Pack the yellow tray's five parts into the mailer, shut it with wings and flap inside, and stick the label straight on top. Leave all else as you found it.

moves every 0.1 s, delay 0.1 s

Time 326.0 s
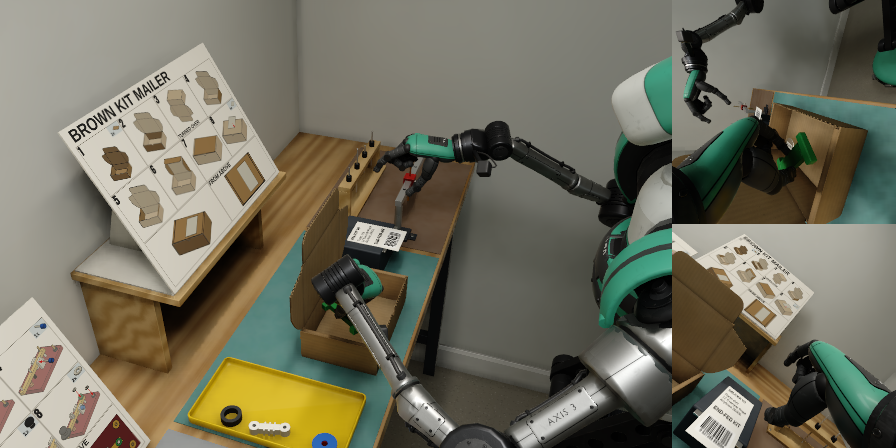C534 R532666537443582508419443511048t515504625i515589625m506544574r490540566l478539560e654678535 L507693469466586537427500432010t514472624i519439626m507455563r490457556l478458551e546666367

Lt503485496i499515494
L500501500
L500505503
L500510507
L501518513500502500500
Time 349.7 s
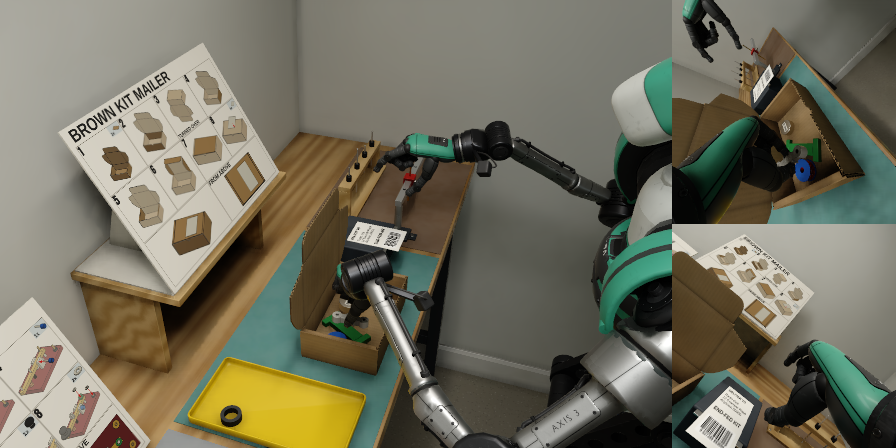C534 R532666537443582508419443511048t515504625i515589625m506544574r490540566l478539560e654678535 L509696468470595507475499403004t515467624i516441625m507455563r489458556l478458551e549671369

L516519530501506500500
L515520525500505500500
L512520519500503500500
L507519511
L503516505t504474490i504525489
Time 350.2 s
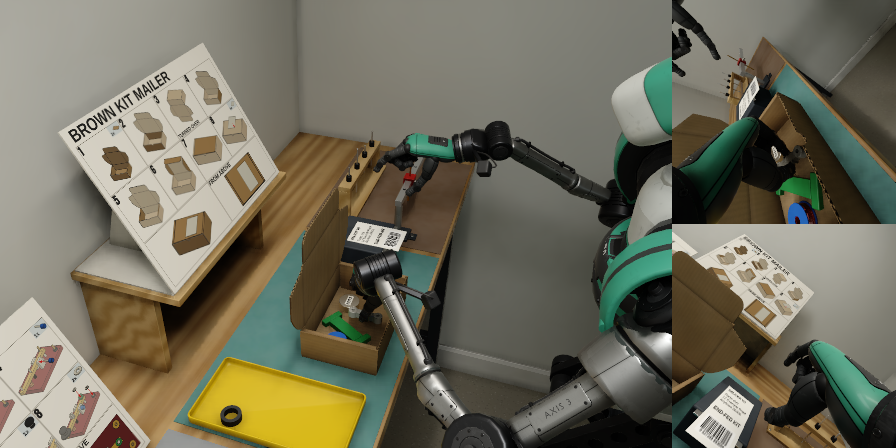C534 R532666537444582508419443511048t515504625i515589625m506544574r490540566l478539560e654678535 L516705481471595510468500405004t515467624i516441625m507455563r489458556l478458551e551675379

L500511501t501491497i501509497
L500506500t500501500i500499500
Lt500501500i500499500
L501501500t500501500i500499500
Lt500502500i500498500
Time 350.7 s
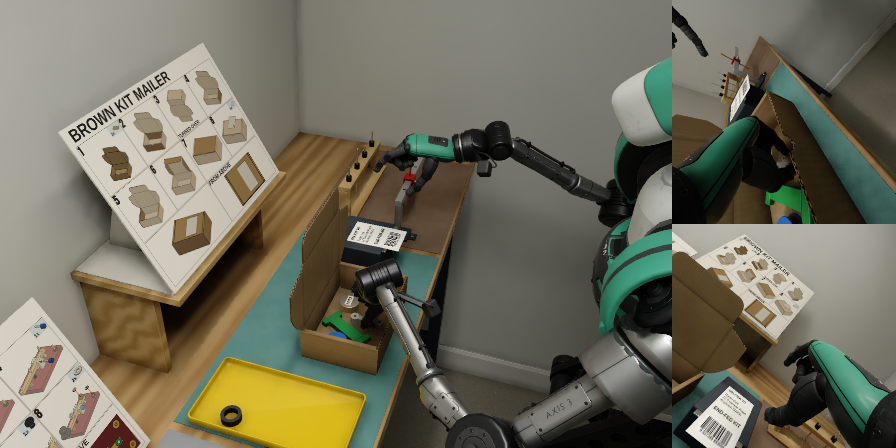C534 R532666537443582508419443511048t515504625i515589625m506544574r490540566l478539560e654678535 L518711483471595510467500406007t515469624i516439626m507455563r489458556l478458551e552676380

Lt500505500i499494500m500500502r500501501l500501501
Lt500505500i499493500r501503503l500500503
Lt500502500i499493499m500501507r500502506l501502505
Lm500501504l501501503
L499497499i499499500m500502505r500500503l501502503
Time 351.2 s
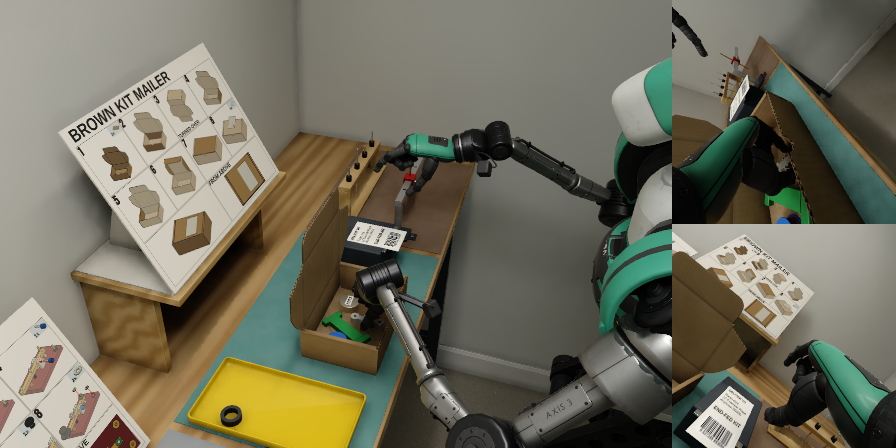C534 R532666537443582508419443511048t515504625i515589625m506544574r490540566l478539560e654678535 L518711483471595510467500406016t515474624i515431625m507456567r490460561l478460555e552676380

L499492497500499500500i500501500m500501504r500500502l501501503
L497485494501496499500i500502500r500500502
L495477489502492498500i500502500m500500502r500500502l500500502
L493474484502487496500m500499502r500500502
L492474479503484495500l500500501
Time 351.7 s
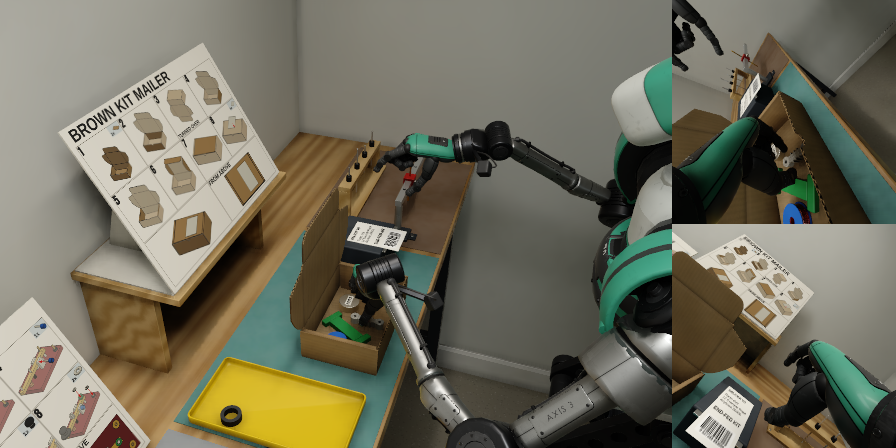C534 R532666537443582508419443511048t515504625i515589625m506544574r490540566l478539560e654678535 L517706481472595510473502404015t515474624i515432625m507458572r490460564l479461559e552675377

L490477476503483495500t500507500i500493500r500499501
L488479473503482495500t500512500i500489500m499499501
L487482471503482495500i500490500r500500501
L486484470503482495500m500500501
L486488469503482494500
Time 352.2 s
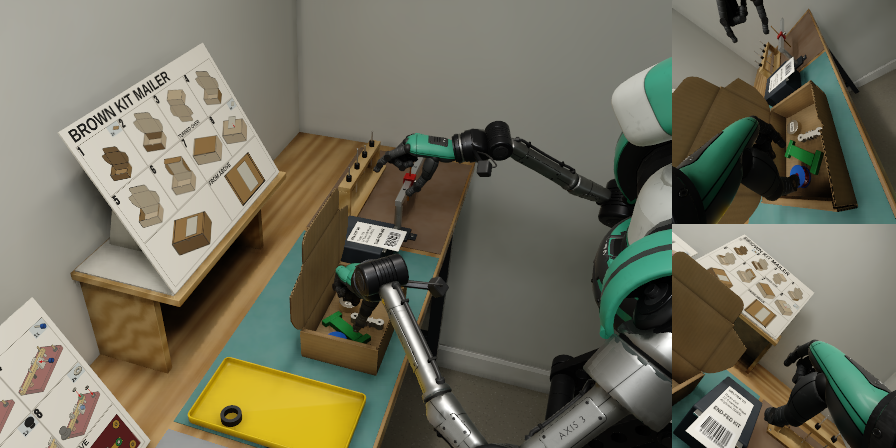C534 R532666537443582508419443511048t515504625i515589625m506544574r490540566l478539560e654678535 L511693467479597508506509401031t515485624i515422625m506456574r490460566l479461560e553674368

L485491469503482494500
L484495469503482495500
L483499469503482495500
L482503469502482495500e511501485
L481505470502482495500e511502488
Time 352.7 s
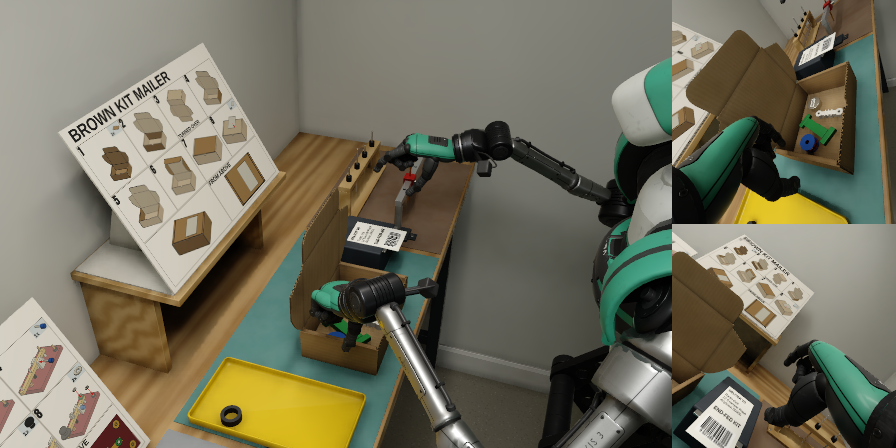C534 R532666537443582508419443511048t515504625i515589625m506544574r490540566l478539560e654678535 L502691451486599508538513409033t515486624i515421625m506456575r490460566l479461560e557673357

L480507471503482495500
L478509473503482495500
L476511475503482495500
L474511477503482494500
L472510480503482495500
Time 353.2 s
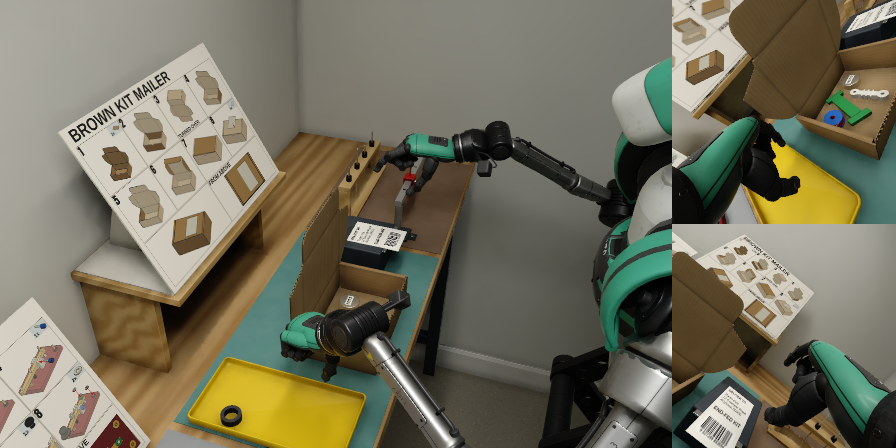C534 R532666537443582508419443511048t515504625i515589625m506544574r490540566l478539560e654678535 L491695437493599510566512426033t515486624i515421625m506456575r490460566l479461560e562674352

L470508482503482495500
L469507484503482495500
L467506486503482495500
L466505488503482495500
L466505490503482495500
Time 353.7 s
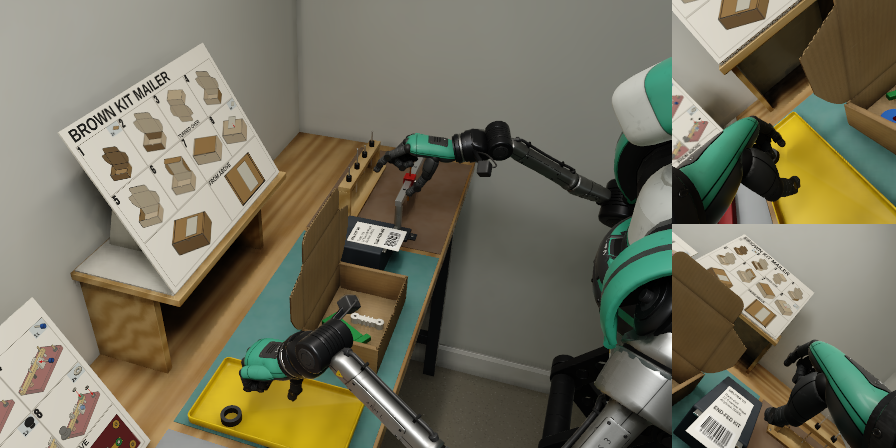C534 R532666537443582508419443511048t515504625i515589625m506544574r490540566l478539560e654678535 L475699429500599515587508452033t515486624i515421625m506456575r490460566l479461560e560675356

L467505491503482495500
L468507492503482496500
L474508494502485496500
L482509497501489497500
L490506499500493499500
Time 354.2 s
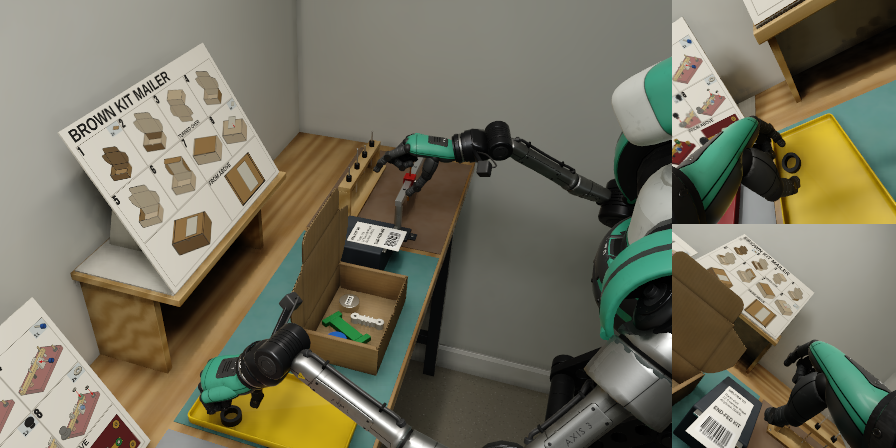C534 R532666537443582508419443511048t515504625i515589625m506544574r490540566l478539560e654678535 L461702425503598520597501477033t515486624i515421625m506456575r490460566l479461560e553673366

L496503500
hold
hold
L500504499
L500508499501500500500t500497500i500503500
L500513499t500494500i500505500
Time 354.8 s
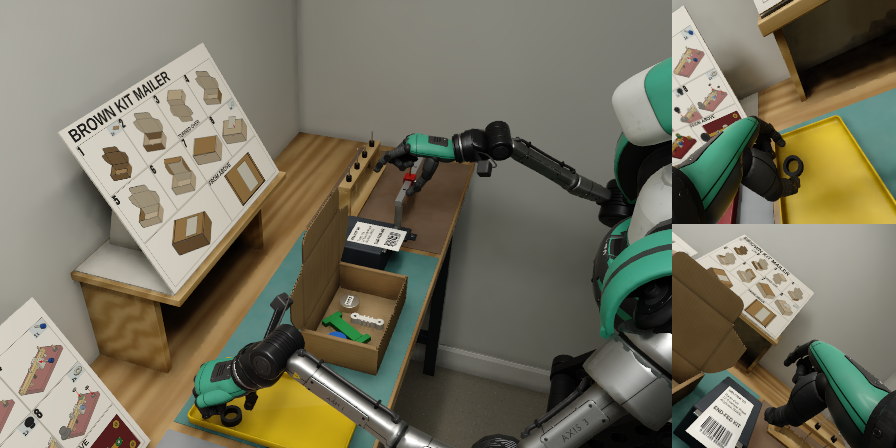C534 R532666537443582508419443511048t515504625i515589625m506544574r490540566l478539560e654678535 L458704425503598520599501483033t515486624i515421625m506456575r490460566l479461560e552673368

L500514499i500505500
L500512500500499500500t500496500i500505500
L500508500t500496500i500504500
Li500504500
L500501500t500496500i500504500
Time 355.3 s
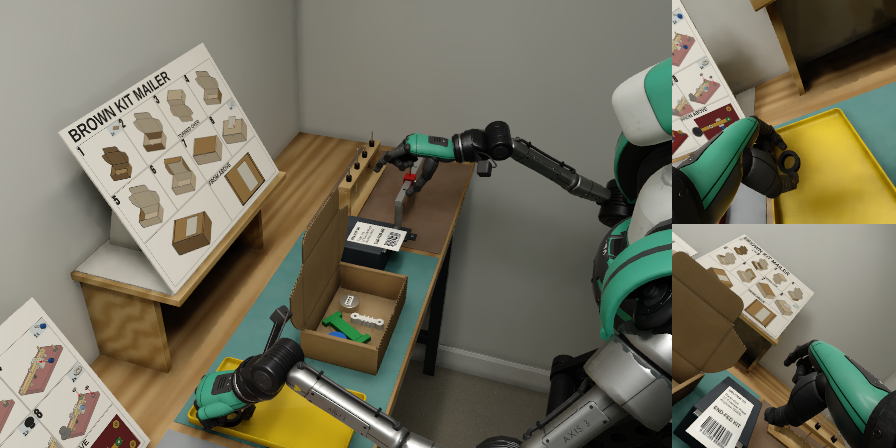C534 R532666537443582508419443511048t515504625i515589625m506544574r490540566l478539560e654678535 L458710425503598521599500484023t515480624i515428625m506456575r490460566l479461560e554675368

Lt500496500i500504500
Lt500495499i500505499
L501499500t501482495i502518495m500500497r500500498l500500498
L505497501500501500500t503470490i505529489r500500497l501500497
L512493503t504467488i506533487m500500497r500500497
L524486507500503500500t504467488i505534486m500500497r500500497l501499497
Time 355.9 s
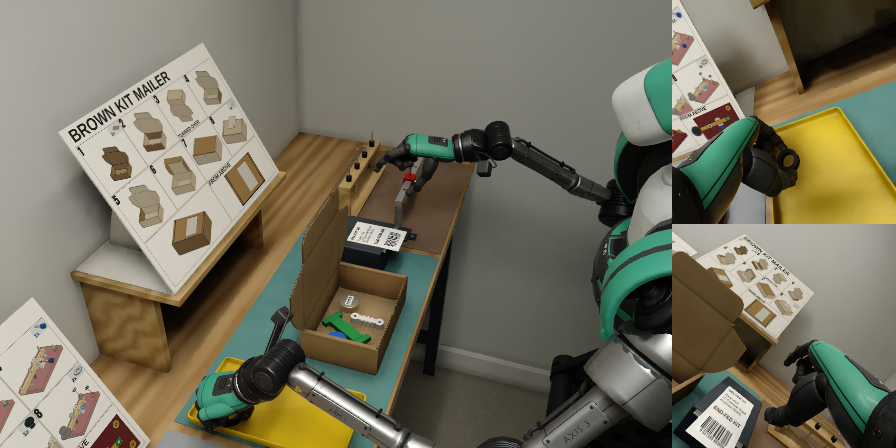C534 R532666537443582508419443511048t515504625i515589625m506544574r490540566l478539560e654678535 L458710425503598521599500484017t515475624i516431625m507456572r490460564l479461558e554675368

L534480511500506500500m500500497r500500497
L542478515499509499500t504466487i506532487m500500497r500500497l500500498
L546478518500511499500m500500497r500500497l500500498
L546478521500512499500
L546479524500512499500m500500497r500499497l500499498
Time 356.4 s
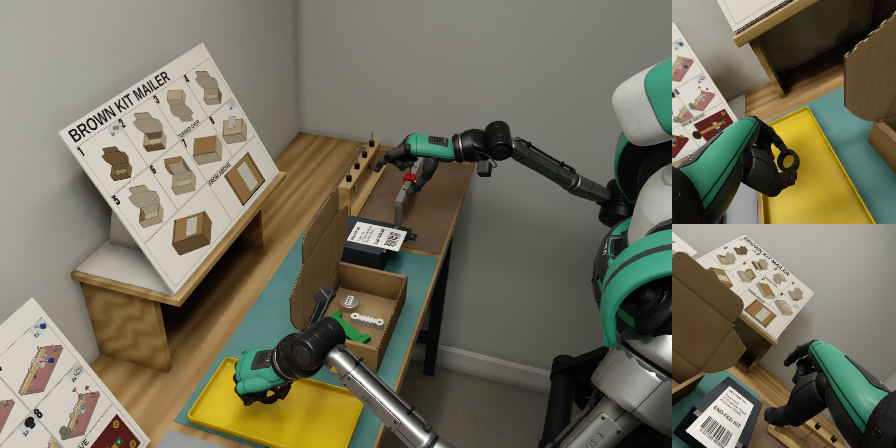C534 R532666537443582508419443511048t515504625i515589625m506544574r490540566l478539560e654678535 L476701431505598520596501473017t514475624i515432625m507456567r490460560l479460554e560678361

L544481528500512499500
L542484532500512499500
L537488538500513499500m500499498r500499499l500499499
L532492543500512499500
L526498547500512499500
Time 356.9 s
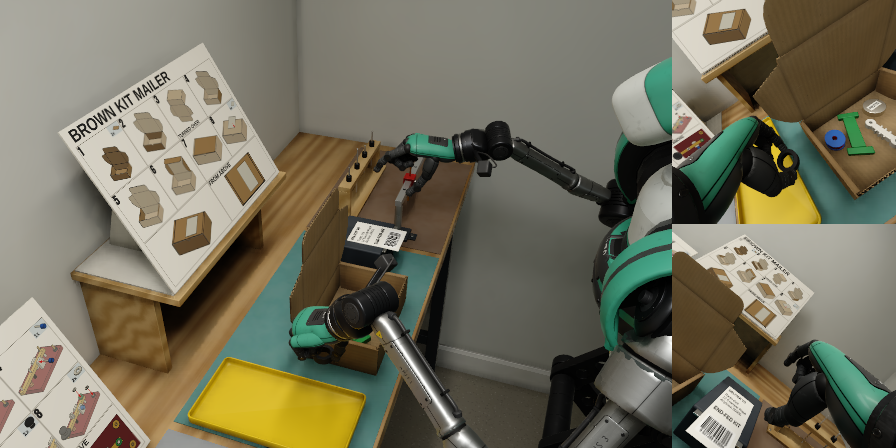C534 R532666537443582508419443511048t515504625i515589625m506544574r490540566l478539560e654678535 L496693443509598519590500456016t515475624i515432625m507456565r490459557l478459552e562679362

L521502546500511500500r499499499
L514503537500509500500
L509503525500506500500
L504502513
hold
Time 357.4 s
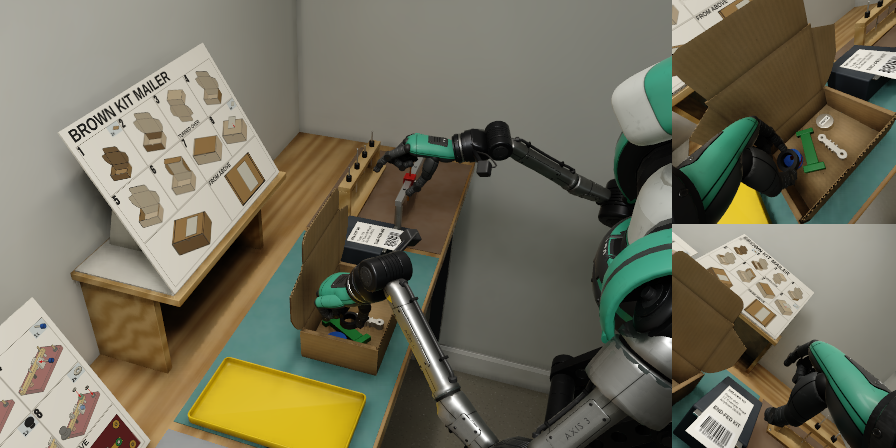C534 R532666537443582508419443511048t515504625i515589625m506544574r490540566l478539560e654678535 L508693465513598516579499439017t515475624i515432625m507455563r490458556l478458551e559681374

hold
hold
hold
L502502505
L505504511500501500500
L509508521500503500500
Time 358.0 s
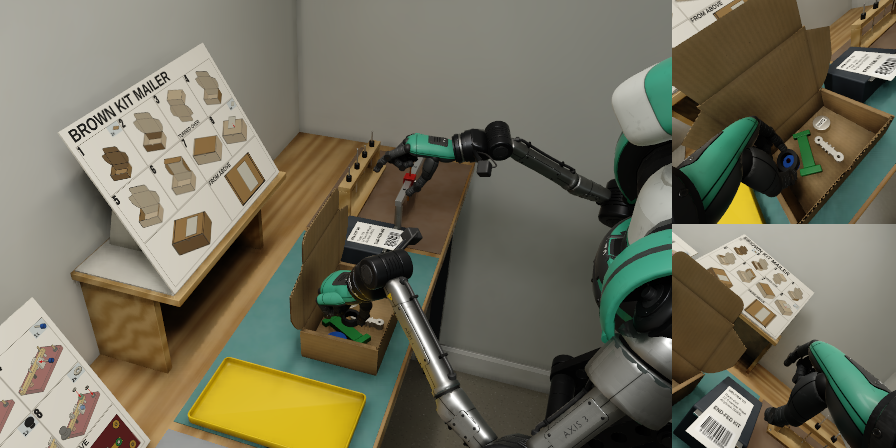C534 R532666537443582508419443511048t515504625i515589625m506544574r490540566l478539560e654678535 L509694467513598516579500439017t515475624i515432625m507455563r490458556l478458551e559681375

L512511529500505500500
L514513534501507500500
L514513535501508500500
L515514535500508500500
L515514534500508500500
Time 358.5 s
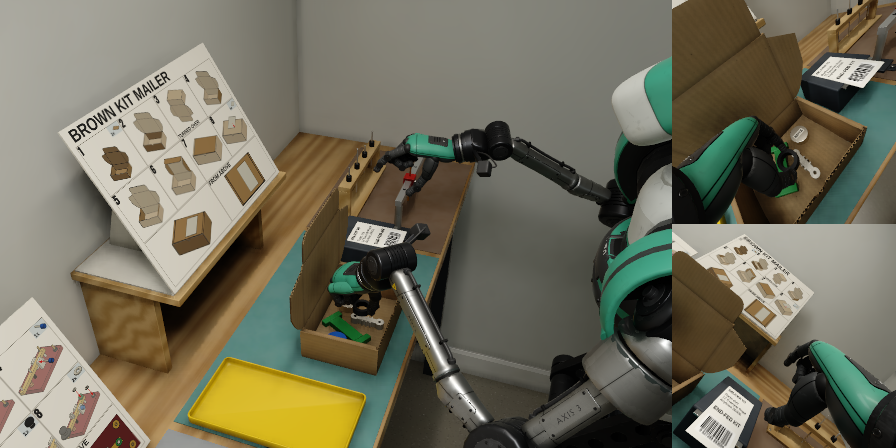C534 R532666537444582508419443511048t515504625i515589625m506544574r490540566l478539560e654678535 L515699481515598515573500432017t515475624i515432625m507455563r490458556l478458551e559682384

L513515529501507501500
L509516522501505501500e497498509
L506516513e493495500
L502515505t503474492i504525492r500499500
L500511501t501491498i501509498
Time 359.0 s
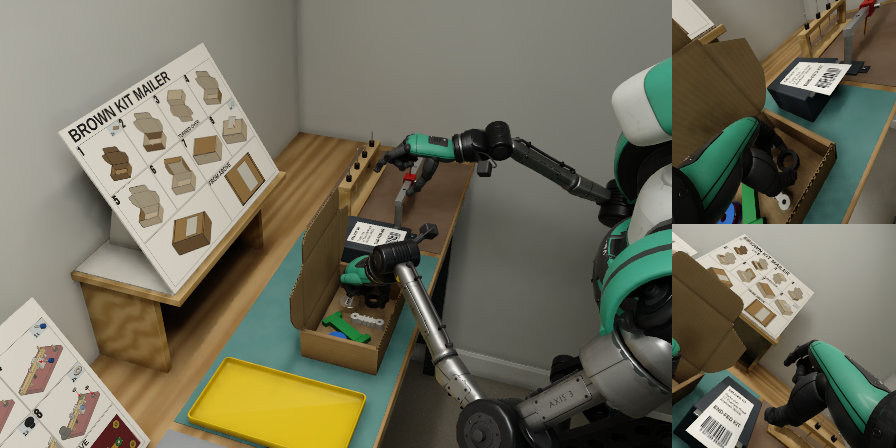C534 R532666537443582508419443511048t515504625i515589625m506544574r490540566l478539560e654678535 L521707494516598514565500424017t515475624i515432625m507455563r490458556l478458551e558681391

R500500500 L500507500t500501500i500499500r500501500
Lt500501500r500501500
Lt500501500i500499500
Lt500502500i500499500
Lt500506500i500495500m500500502r500500501l500501501
Lt501506500i501493500m500501506r500501502l500501504
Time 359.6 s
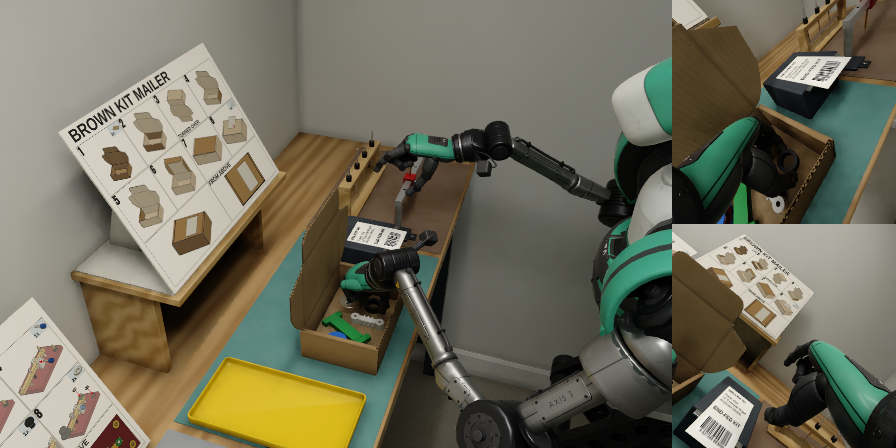C534 R532666537443582508419443511048t515504625i515589625m506544574r490540566l478539560e654678535 L521711495515598514565500424021t514478624i514429625m507455563r490458556l478458551e558681391

Lt501503500i501496500m500502507r500501506l500501503
L501500499m500501507r500501504l501502503
Lm500500505l501502503
Lr500500502l501501503
hold
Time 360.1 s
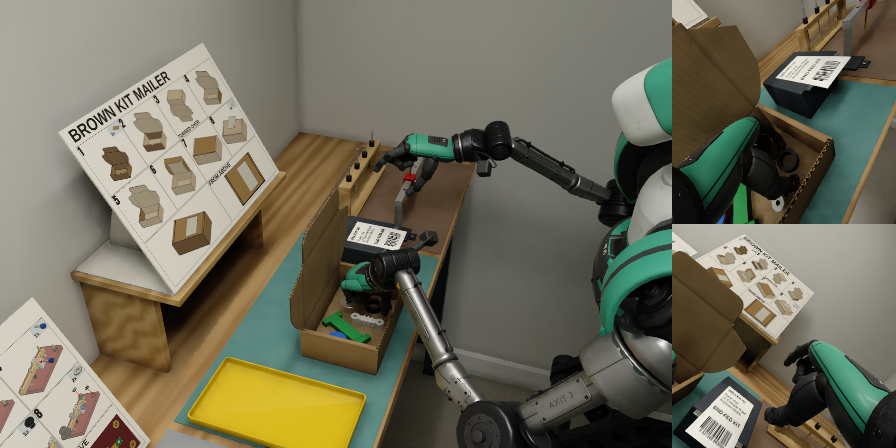C534 R532666537443582508419443511048t515504625i515589625m506544574r490540566l478539560e654678535 L521711494515598514565500424028t515483624i515423625m507457572r490460562l478461556e559681391

Lm499500501r500500502l500500502
Lr500500502
R498497497t500504500i500493500 L499497498r500500502
R495493491t500510500i500488500 L498493496r500500502l501499501
R489486482t500510500i500487500 L495487489501499499500
R483479473t500510500i500495500 L490481480502498499500
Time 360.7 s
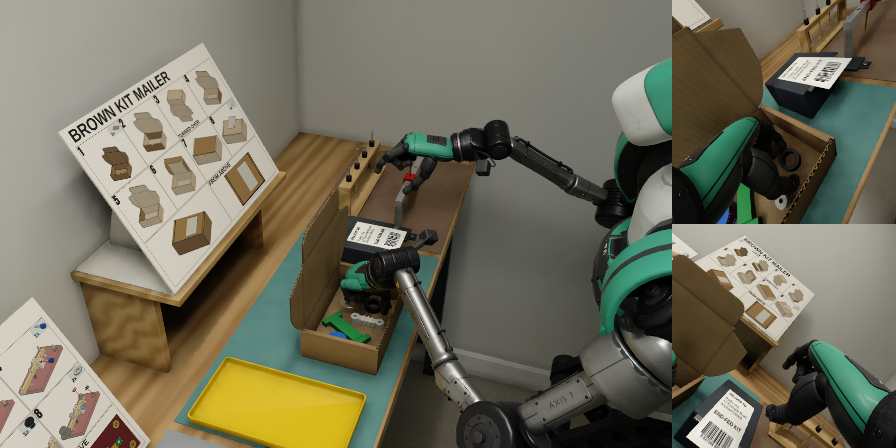C534 R530664535444582508419443511036t515510625i515580625m506544574r490540566l478539560e652678535 L520709493516598514566500424028t515483624i515423625m506457574r490460566l479461559e558681390

R479473466t500498500 L485478468504496498500
R477471463t501507499i501490499m500500499r500500499l501500499 L481477459506493497500
R476473462500500502500t500500499i500498500m500499500r499500500l501500500 L480478454507492497500t500501500i500499500
R475477462500500505500t500504500m500499500r499500500 L480478452507492497500
R474484463501501509500m500500501r500500501 L481478452507491497500
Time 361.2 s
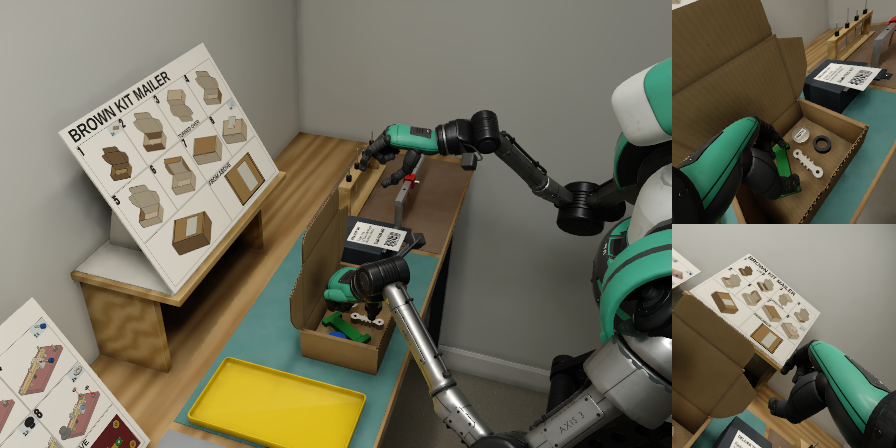C534 R519652518442581508420442511026t515517624i516572625m506543574r490540566l479539559e631679533 L512698475517595525573504432029t515483624i515423625m506457574r490460566l479461560e558681377

R473491464502502513500m500501500 L481478452507491496500
R472497464503503516500 L482478452506491496500
R472500464503503516500 L481478452506492497500
R475502463502502514500t500502500i500499500 L480479453506492497500
R480504463501501510500t500509498i500492499m500500499r500500498l500500499e489506475 L480480455506493497500
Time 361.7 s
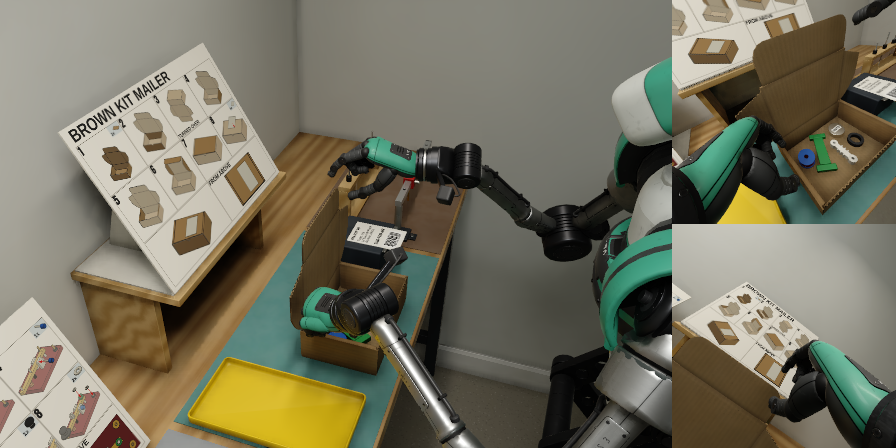C534 R503648500426565514436424512026t515519625i515575625m506544574r490540567l479539560e619685518 L502687451518591539583507445029t515484624i515423625m506457574r490460566l479461560e562678359

R486505468501501506500t500502500i500499500m500499500r500500499l500499500e489499490 L482483462504495498500
R491503478t500506499i500494499l500500499e490496498 L487488472502497499500
R495501488t500497501i500502501m500500501r500500501l500500501e493497499 L492493484501499499500
hold
L499499499
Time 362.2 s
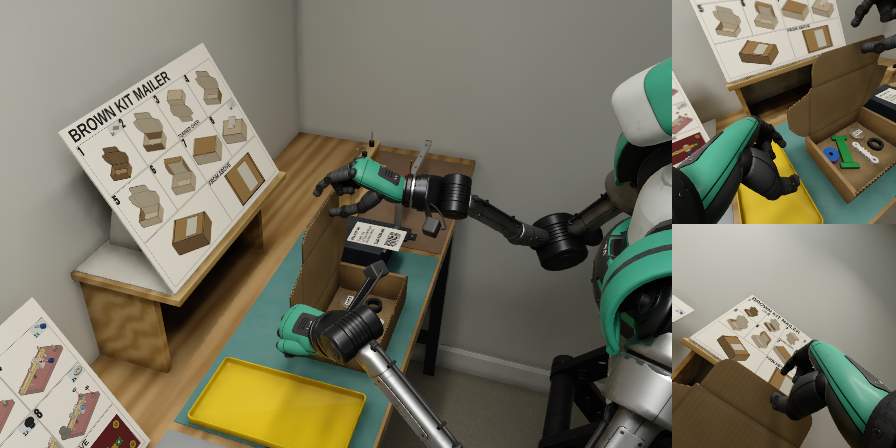C534 R497649488421560516441420512017t516525624i515570625m506543574r490540566l479539559e613685511 L495680437517588545587508451029t515484624i515423625m506457574r490460566l479461560e564674349

hold
hold
R500503500t500506500i500494500
R500506500
R500509500t500506500i500493500
R501511500t500505500i500493500
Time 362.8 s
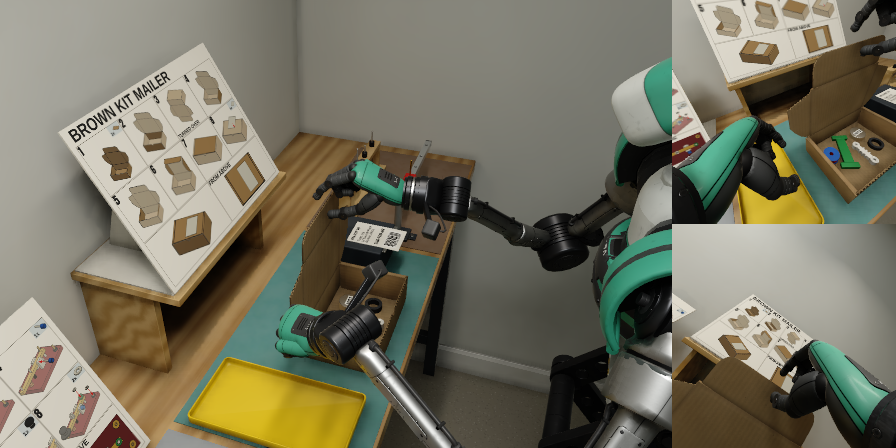C534 R497651488421560516441420511014t516527625i516568626m506543575r490540566l478539560e614686511 L494680436518588545587507451029t515484624i515423625m506457574r490460566l479461560e564674349

R504511499500500499500t499505500i500493500
R507509498t499505500i500493500
R510507497t500505499i500498499
R512506496t500505500
R510504496t500505500
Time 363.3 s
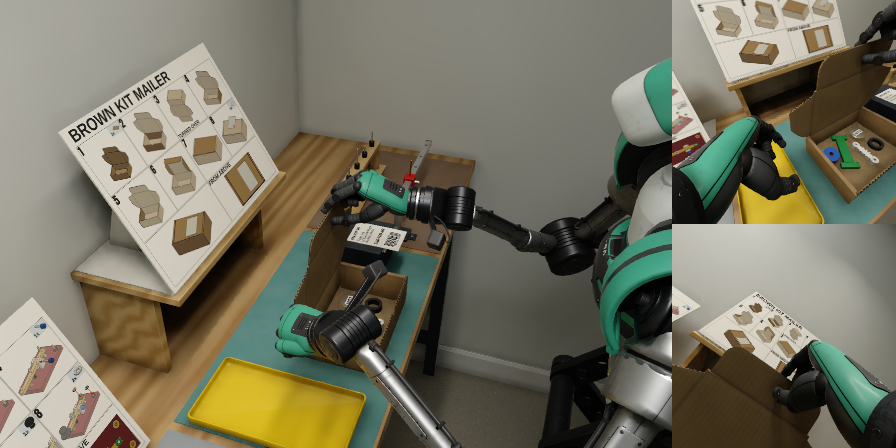C534 R500656487422560516441420512003t515534624i515561626m506544575r490540566l478539560e618688510 L494680436518588545587507451029t515484624i515423625m506457574r490460566l479461560e564674349

R507504497t500504500
Rt500505500
R501501499t500501500
Rt501512495i502485495m500500498r500500498l500500498
Rt503524488i505473488m500500497r500500497l501500497
